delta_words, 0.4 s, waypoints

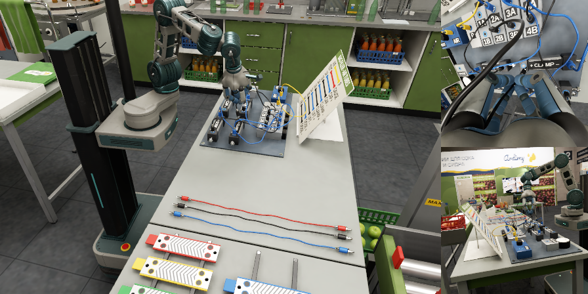R 72 580 1142, 15 93 33, -92 26 -30, 7, tips 0 -13 157, 13 0 158, 0 13 158, -13 0 158. Base. Camera 1584, 0 59 81, 100 1 0

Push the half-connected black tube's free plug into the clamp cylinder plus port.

R right 0 close 7t500507500i492500500m500492500r508500500 B500500500
